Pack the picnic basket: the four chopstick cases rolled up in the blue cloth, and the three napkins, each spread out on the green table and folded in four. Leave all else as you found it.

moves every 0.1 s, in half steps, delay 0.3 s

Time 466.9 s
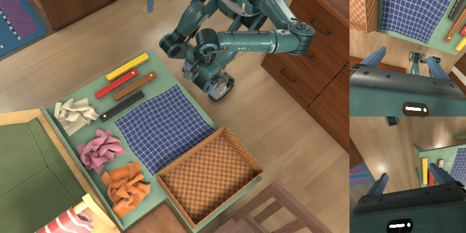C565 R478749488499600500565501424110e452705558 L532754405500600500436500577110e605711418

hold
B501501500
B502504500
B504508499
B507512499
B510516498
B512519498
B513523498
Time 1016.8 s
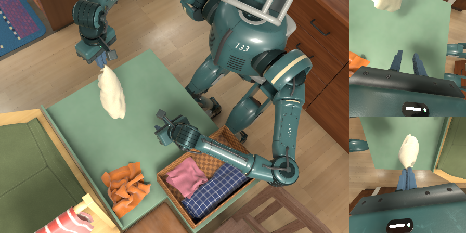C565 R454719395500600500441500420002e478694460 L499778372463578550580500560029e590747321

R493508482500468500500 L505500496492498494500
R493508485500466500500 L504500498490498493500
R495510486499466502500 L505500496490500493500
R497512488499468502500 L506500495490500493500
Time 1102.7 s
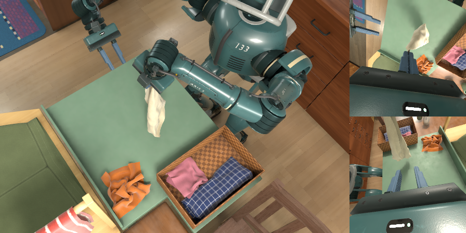C565 R462744412548560436420500440034e463730515 L487721380476595518569530434002e565695345

R467520548509500504500 L443508503488500516500
R467522545508500506500 L440514503487500515500
R470522540510500507500 L440518503487500515500
R473524537510500507500 L440522503485498514500
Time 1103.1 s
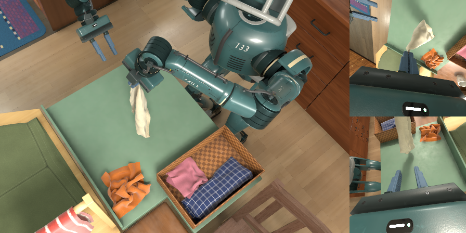C565 R454747422545566440420500440034e464731519 L476721381464593511565534431002e562695348

R478526533508500506500 L448526504486498512500e475502527
R485528524508500506500 L471534509488498506500
R493528512506500505500 L499536514489496502500
R499522504505500504500 L525534523491496498500
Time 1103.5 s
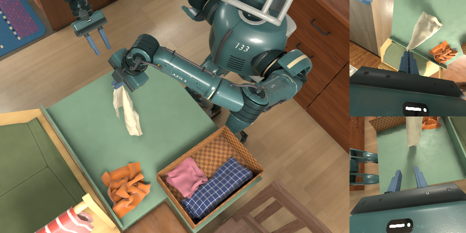C565 R448752431542572444420500440034e466732522 L463725381455589502562533428002e555696354

R500516503 L541526532494496495500
R503510502502500501500 L550520534496498495500e520480497
R503510502502500501500 L551518535497498498500
R503508502502500501500 L548520535497498498500
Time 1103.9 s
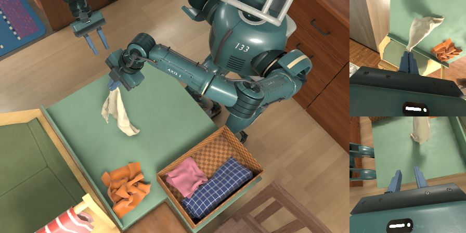C565 R445758435540575447420500440034e466733523 L461733384453588493563528427002e554696356

R503510502502500501500 L548524535498498496500
R502510501502500501500 L545530533498500496500
R503510500502500501497 L544534532498500496500
R506510499502500501497 L542536528499498494500e505492504
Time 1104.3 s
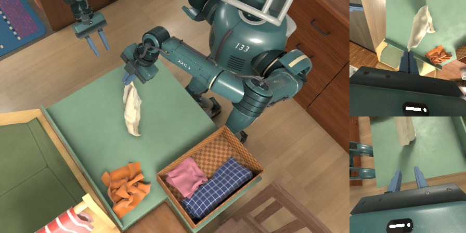C565 R446760435539576448420500440034e467733524 L472737392455589489565525428002e558692355

R506510499502500501500 L540538527502498494500e505492504
R504508498502500501500 L540540527502500494500
R504508498 L541542525502500494500
R505510496502500501500 L541544525502500494500
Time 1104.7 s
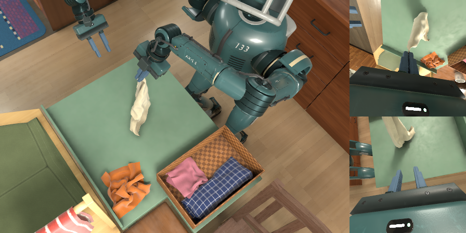C565 R447762435538577449420500440031e467734525 L481744399457590488566522428002e559690355

R505510496 L538546526502500494500
R505508496502500501500 L535546523503500492500
R505508496 L535546523505500494500e493504502
R504508495502500501500 L536548522504500495500e494502505
